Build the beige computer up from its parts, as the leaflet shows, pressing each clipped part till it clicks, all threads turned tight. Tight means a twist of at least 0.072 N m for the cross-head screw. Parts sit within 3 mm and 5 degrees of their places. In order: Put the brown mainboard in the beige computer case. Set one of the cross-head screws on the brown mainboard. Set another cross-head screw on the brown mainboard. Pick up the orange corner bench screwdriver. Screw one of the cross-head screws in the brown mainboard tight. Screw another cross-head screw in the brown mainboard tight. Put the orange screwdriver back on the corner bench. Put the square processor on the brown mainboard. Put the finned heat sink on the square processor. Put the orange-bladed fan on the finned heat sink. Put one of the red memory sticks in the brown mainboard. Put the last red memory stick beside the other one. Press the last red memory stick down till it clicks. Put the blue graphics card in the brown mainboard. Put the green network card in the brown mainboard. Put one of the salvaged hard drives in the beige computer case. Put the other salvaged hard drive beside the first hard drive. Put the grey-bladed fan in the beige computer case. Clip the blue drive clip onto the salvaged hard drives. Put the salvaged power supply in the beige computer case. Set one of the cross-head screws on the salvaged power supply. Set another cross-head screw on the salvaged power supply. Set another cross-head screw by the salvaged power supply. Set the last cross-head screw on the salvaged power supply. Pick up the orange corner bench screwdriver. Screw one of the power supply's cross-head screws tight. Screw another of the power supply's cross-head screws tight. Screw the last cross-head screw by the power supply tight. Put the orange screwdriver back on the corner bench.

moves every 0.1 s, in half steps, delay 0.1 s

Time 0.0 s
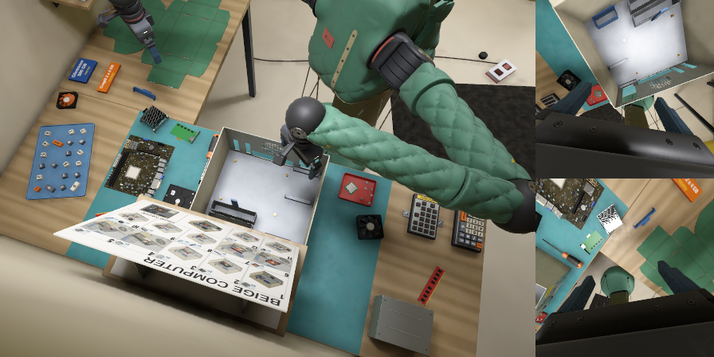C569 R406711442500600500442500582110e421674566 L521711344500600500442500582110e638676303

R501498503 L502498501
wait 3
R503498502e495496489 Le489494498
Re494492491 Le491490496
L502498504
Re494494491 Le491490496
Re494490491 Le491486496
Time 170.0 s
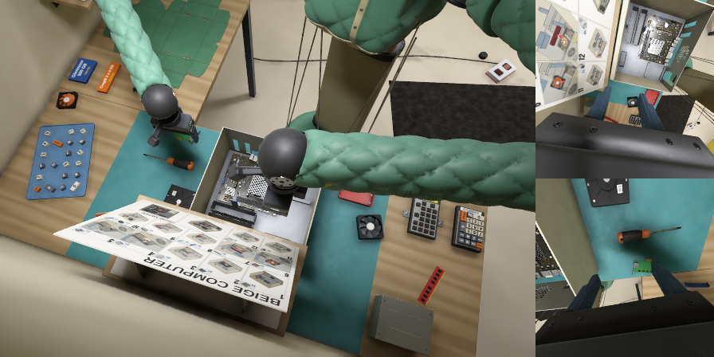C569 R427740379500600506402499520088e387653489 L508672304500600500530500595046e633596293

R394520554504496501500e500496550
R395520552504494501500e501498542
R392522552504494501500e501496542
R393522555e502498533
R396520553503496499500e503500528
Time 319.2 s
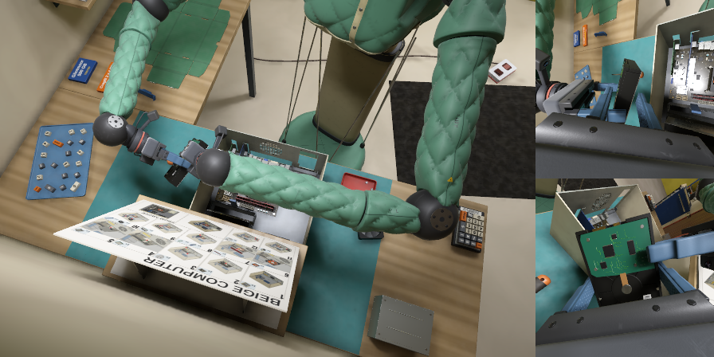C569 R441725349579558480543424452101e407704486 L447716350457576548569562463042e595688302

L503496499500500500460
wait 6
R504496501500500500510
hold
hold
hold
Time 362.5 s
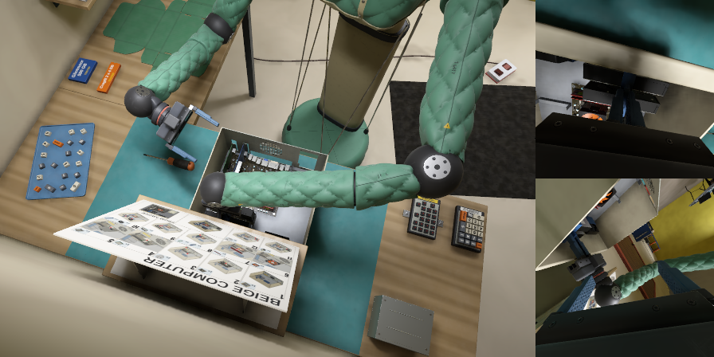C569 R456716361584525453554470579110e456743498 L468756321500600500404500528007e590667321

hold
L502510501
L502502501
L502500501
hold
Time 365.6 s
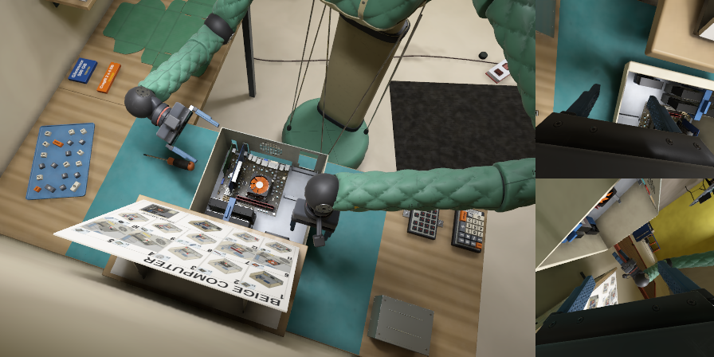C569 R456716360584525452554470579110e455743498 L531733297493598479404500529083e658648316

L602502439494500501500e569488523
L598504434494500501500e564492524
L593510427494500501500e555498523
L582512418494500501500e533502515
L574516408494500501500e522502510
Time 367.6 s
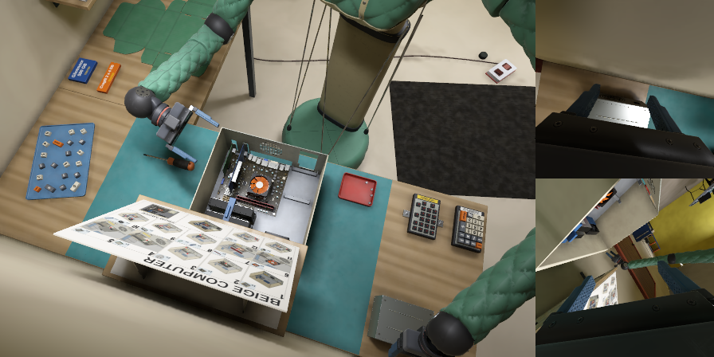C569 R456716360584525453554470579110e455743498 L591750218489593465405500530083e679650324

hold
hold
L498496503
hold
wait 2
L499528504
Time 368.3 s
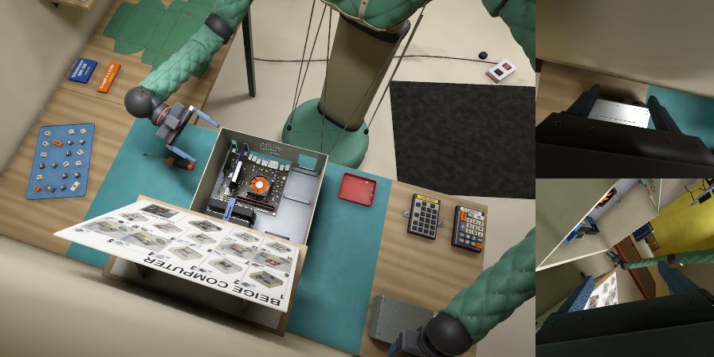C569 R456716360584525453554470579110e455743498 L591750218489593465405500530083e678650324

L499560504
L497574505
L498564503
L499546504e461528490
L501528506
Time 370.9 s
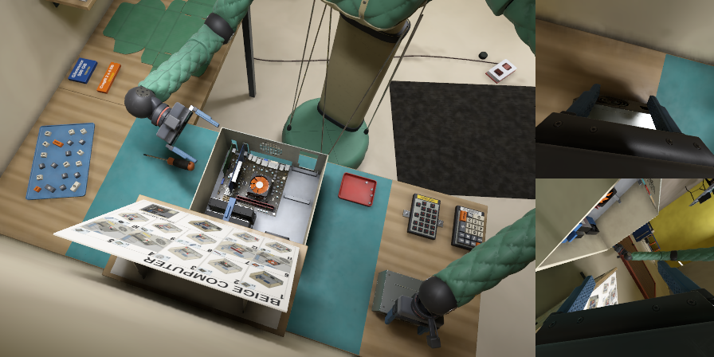C569 R456716360584525453554470579110e455743498 L596766237489593465405500530083e688652329

L514434500
L542434495
L568434488
L582434486e539472521
L585432485e538474523
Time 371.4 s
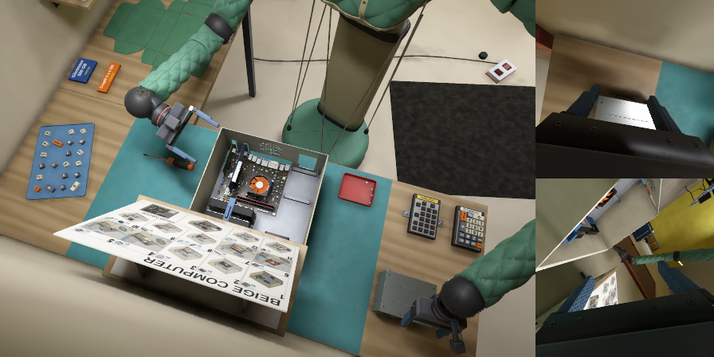C569 R456716360584525453554470579110e455743498 L605750236489593464405500530083e698646334

L582434486e536480525
L576440488e528482519
L548460494
L516480498
hold
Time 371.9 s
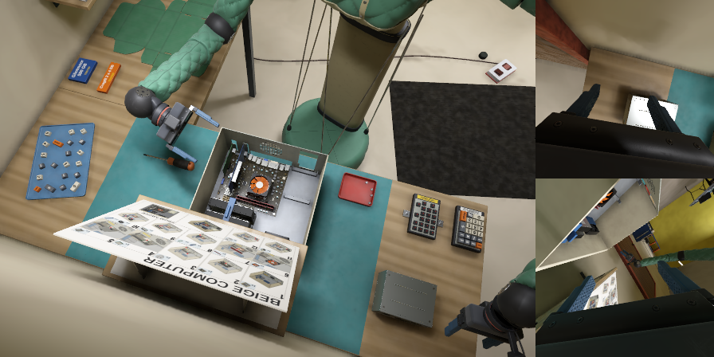C569 R456716360584525452554470579110e455743498 L624735232489593465405500530083e709639341

hold
hold
B498503500
B496509500
B494515499
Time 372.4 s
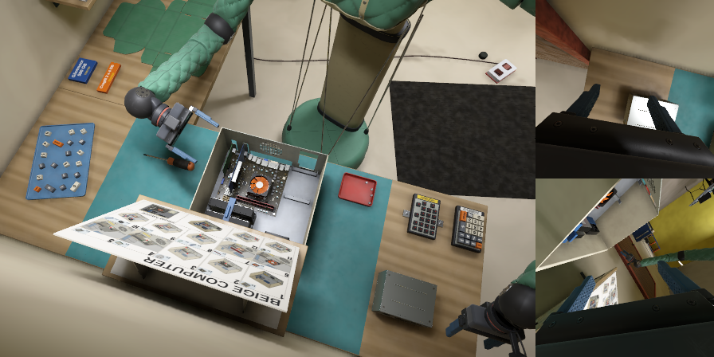C569 R457716360584525453553470579110e456743497 L624735231489593465405500530083e710639341

B492521499
B490527500
B488533500
B486538500
B485542500
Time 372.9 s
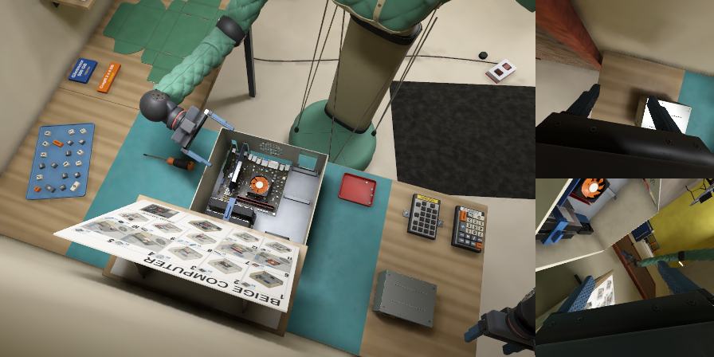C569 R469716356584525452554470579110e468743494 L637735228489593465405500530083e722639338

B483546500
B482547500
B482549500
B481550501
B481550500
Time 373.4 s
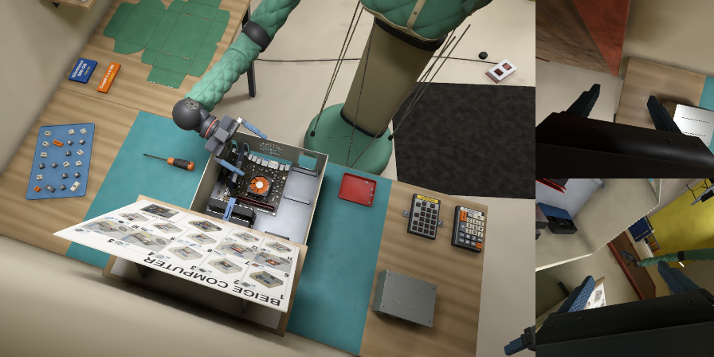C569 R493716349584525452554470579110e493743487 L661735220489593465405500530083e746639330

B482550500
B483547500
B483544500
B484541500
B485538498
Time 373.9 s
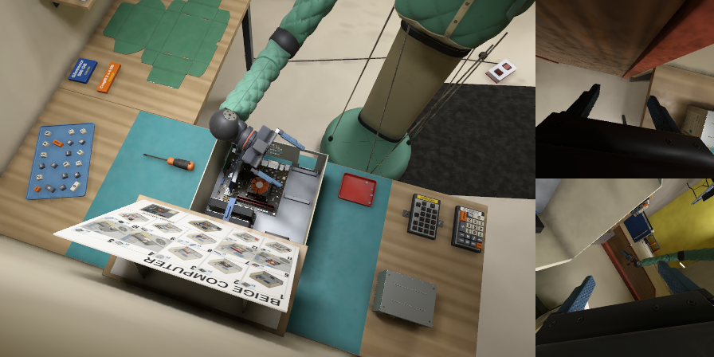C569 R519716340584525453553469579110e518743478 L687735212489593465404500530083e772639323

B487533499
B490527501
B493520501
B495513501
B498506501
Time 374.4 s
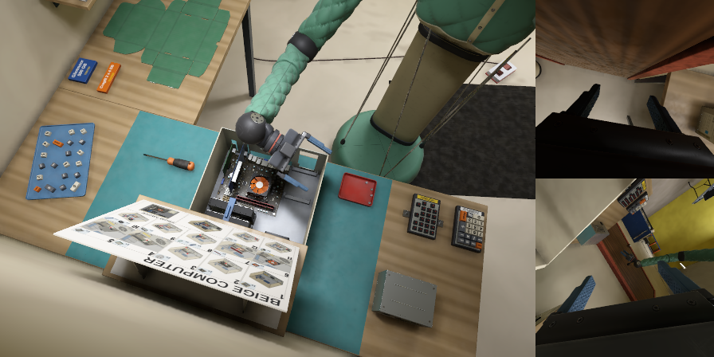C569 R536715338584526452554470579110e535744475 L704734209488593464405500530083e791639319

hold
hold
hold
hold
hold
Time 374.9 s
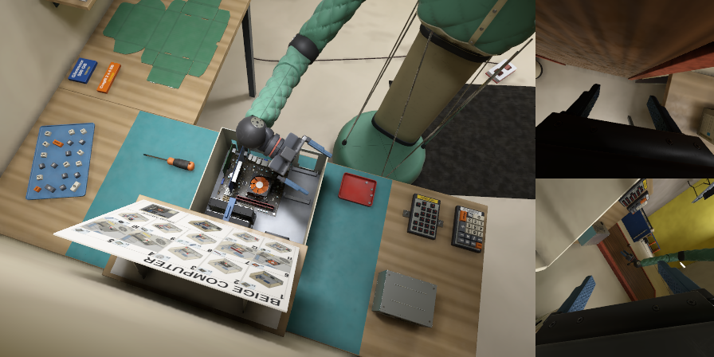C569 R535716336584525452553470579110e536743474 L703734207489593465405500530083e792639318

hold
hold
hold
hold
hold
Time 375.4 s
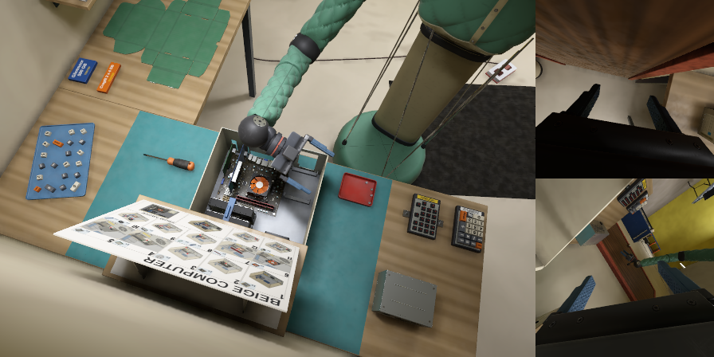C569 R537716336584525452554470579110e536743474 L704734207489593465405500530083e791639318

R540520476499502516460 L458518512507500497460
R577544451496504534460 L411536524515500496460
R589556437496502541460 L386548526518500495460
R588558434498502542460 L386548526519500493460e382536428
R586558437499500540460 L390546527519500493460e379534433
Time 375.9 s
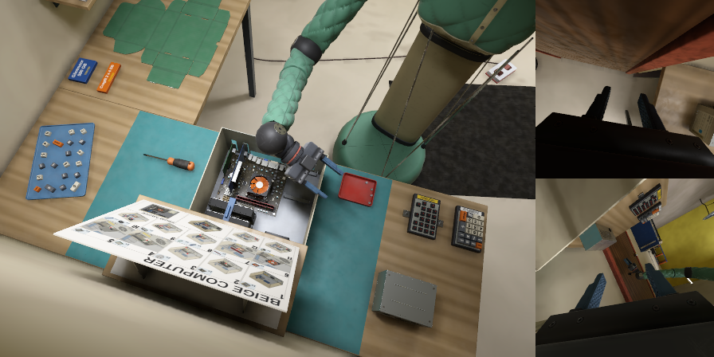C569 R548723328578539451559482579062e538744470 L688740211491596472405500530041e781643311

R588558441498500542460 L386542529518500495500e374536436
R584556443500500543500 L390540530518500495500e369536440
R584554443501498542500 L389540531518500495500e363542446
R585554442501498542500 L390540530518500495500e355546450
R583554442501498542500 L392544528518500495500e351546457
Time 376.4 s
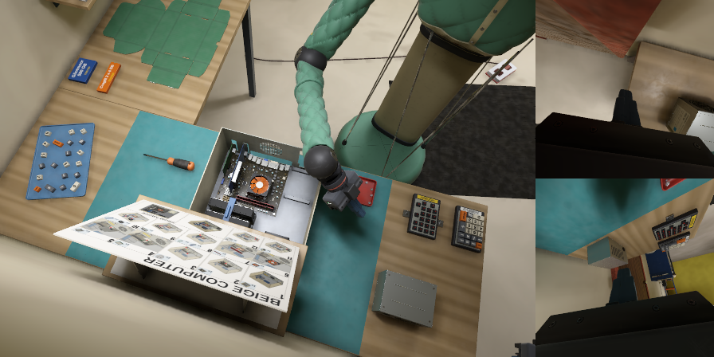C569 R570739311559565451561505579000e542743459 L658752218497599489405500530000e757649298

R586556440502496540500 L387542527518500495500e342550463
R581554441505496539500 L392542528518500495500e340552472
R586556440505494539500 L389546531515500496500e338556479
R584554443506494541500 L397550534512500496500e345558489
R583552445507494539500 L409548538508500498500e358556496
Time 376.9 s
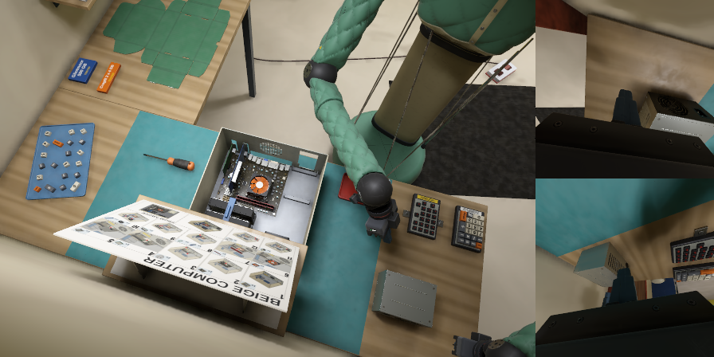C569 R591754295533583455552523582000e550739441 L628764225502600505405500530000e727658291

R583550445507494539500 L422542537506500499500e372550503
R586552445509492540500 L447532529
R581548448510492538500 L473516518
R579544452510492536500 L492504509
R565538457508494532500e569452412
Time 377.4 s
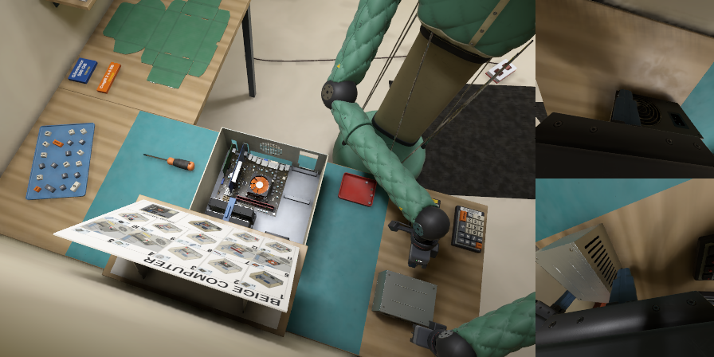C569 R612768279505593464537532587000e565732418 L610774233503599510405500530000e710665291

R546526471504496522500
R526512484501498513500
hold
R502500504
R499498504500500500500
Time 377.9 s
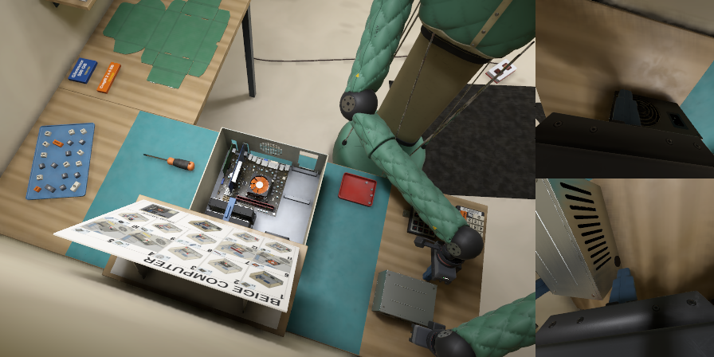C569 R623775272489594467528534590000e575727406 L610774233503599510405499530000e710664291

hold
L502500504
R499500497 L505502511
R497500491 L507504519
R496500488 L507502519
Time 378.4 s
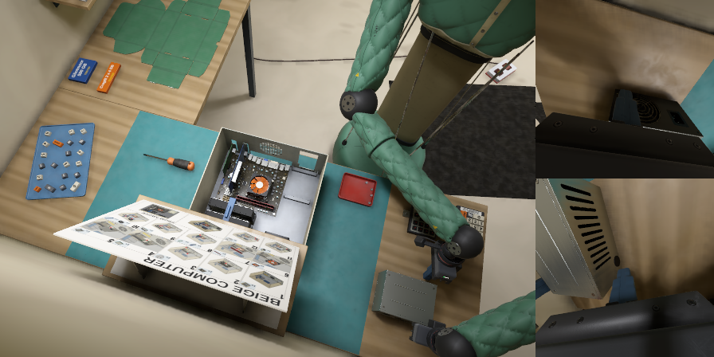C569 R623774272489594467528534590000e575727406 L610774234503599510405500530000e711664291

R496500488 L504500515
R497500491 L504500512
R497500493 L504500512
R497498493 L504500515501500498500
R497498493 L503498517
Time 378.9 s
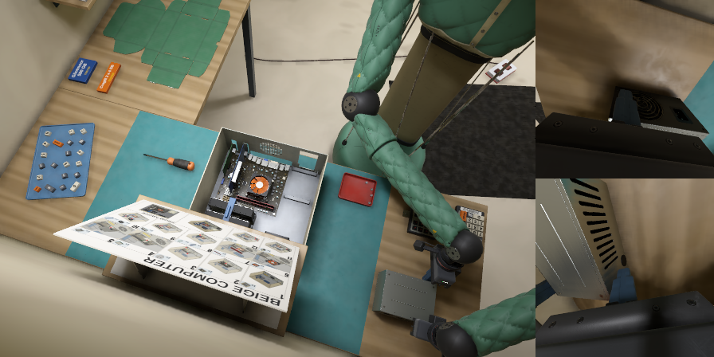C569 R622774269490594468528534590000e576725404 L611774236502600509405500530000e714664291

R494490494 L500492517
R491480496 L497484519
R485466497 L492474519
R479458498 L488466521
R476454500e485474480 L483462522e439504497
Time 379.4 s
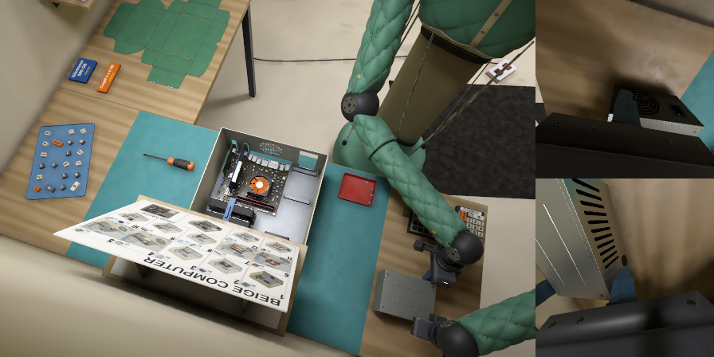C569 R621772270490595469528532590000e575725404 L610771237502600508404500530000e715663291

R473454501 L479462524
R468454500 L476462525
R466456501 L474466524
R463460501 L472468524
R463464501 L469472525
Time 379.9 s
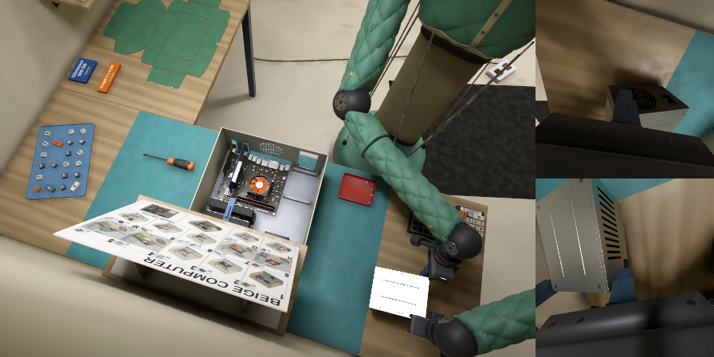C569 R615762272491595469528532590000e568723405 L604761239502600508404500530000e713658289

R460466502 L467476524
R458468501e476476489 L466478525
R456474501e474478492 L464482524
R454476503e475482495 L462482527
R455480506 L461486529
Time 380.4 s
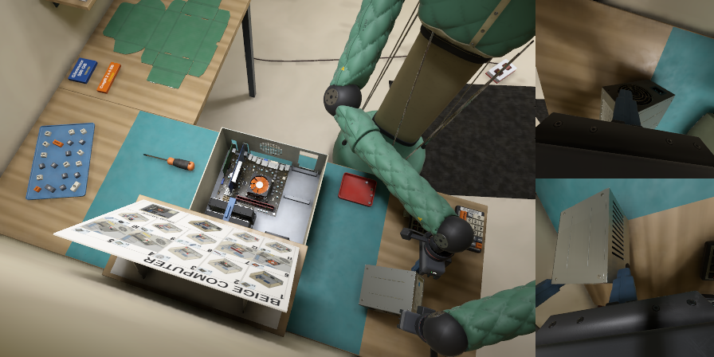C569 R605754275491595469528532590000e561722408 L595753242502600508404500530000e707656289

R451480505 L459486528
R452482506 L459490528e408518508
R452486506 L458492530
R452490506 L458496530
R451494505 L458500530
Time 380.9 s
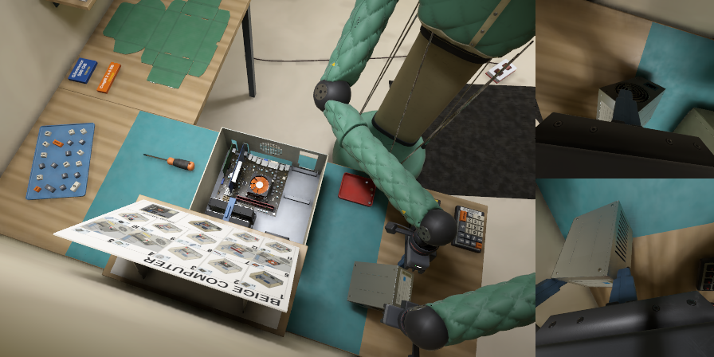C569 R594751278491595469528532590000e553722412 L584750245502600508404500530000e699654289

R452500506e477486501 L459504528
R453506505 L462508527
R460512502 L469512525
R468516498 L475516522
R476518496 L482514519
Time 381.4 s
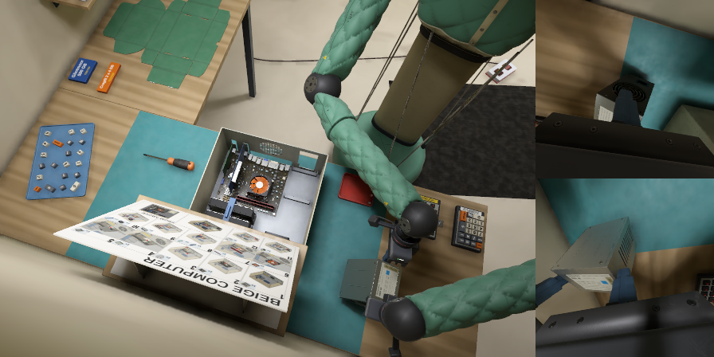C569 R583749282491594468528533590000e547721417 L573750249503600508404500530000e689656290

R482520495 L489512517
R492518497 L494510508
R501516503 L497506501
R507516512 L498502489
R509510518 L497498479
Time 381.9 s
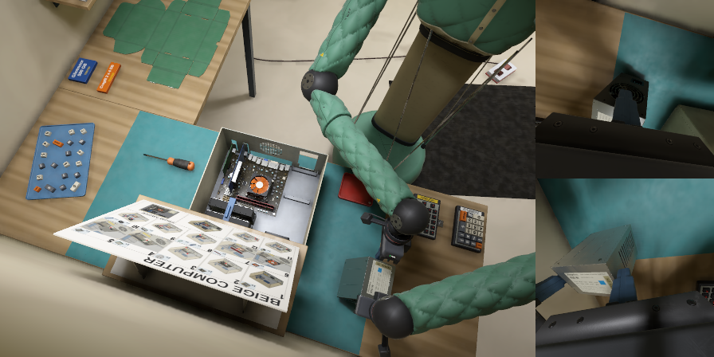C569 R580751283490594468528534590000e545722418 L569752250503600509405500530000e684658291

R509500518 L498498484
hold
hold
hold
hold
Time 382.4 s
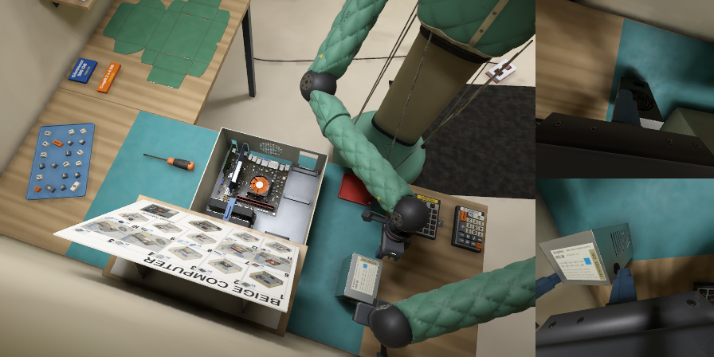C569 R581752286490594467528534590000e544724421 L568752247503599510405500530000e682658291

hold
R503500499 L503500499
R504502498
hold
R505502496
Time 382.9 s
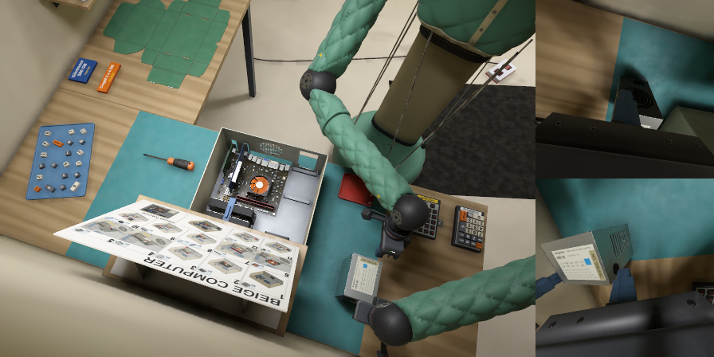C569 R580752286490594467528534590000e544724421 L568751247503599510405500530000e682658291

hold
hold
R498464503e488478482
R484432509 Le442512514
R451424522500500500500
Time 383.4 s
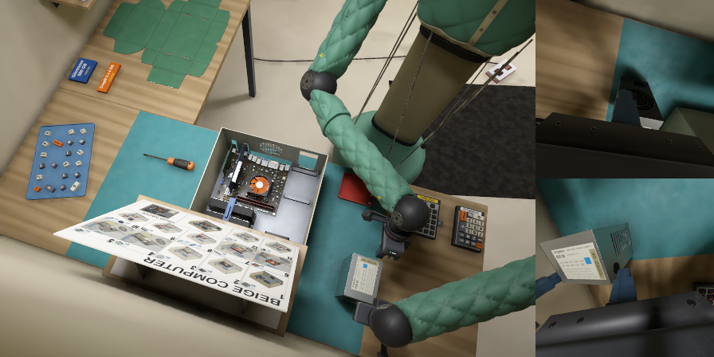C569 R581750286490594468528534590000e544723421 L568752247503599510405500530000e682659291

R420446540
R401450549e440476535
R401454549e440474535
R400452548e443472534
R403458548e448476535 L504494501
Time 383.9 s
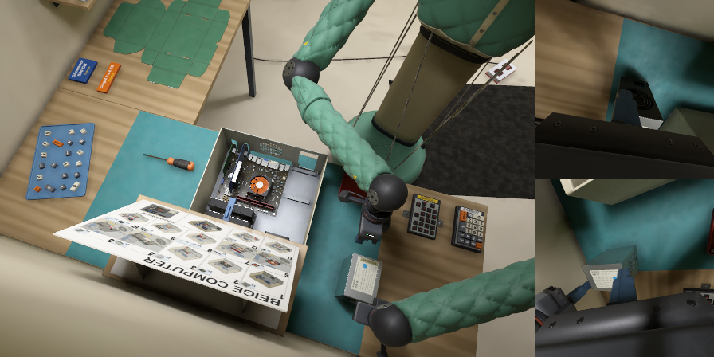C569 R560734295490594467528534590000e529718429 L568752247503599510405500530000e682656291

R405458544e449474533 L503464502499500502500
R404458541e450472534 L504432512
R413460535e457472531 L501422542493502503500
R424464533 L498430574491502503540
R446474526 L497436590488502504540
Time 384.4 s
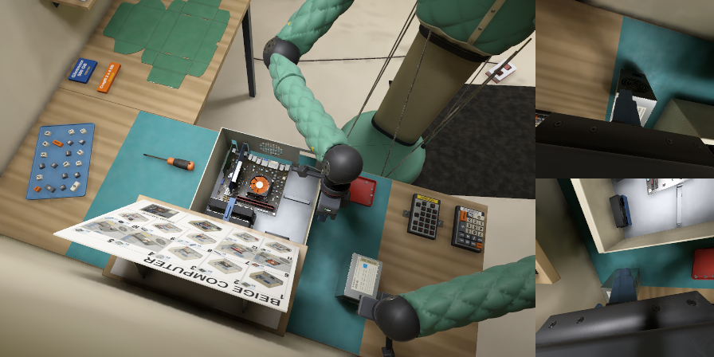C569 R534723307490594467528534590000e514712442 L568740252502600508405500530000e687651289

R473484515 L497444583491502503540
R491494506 L498462557493502503540
L500480532497500501540
L503494514500500500540
L502498504502500501528
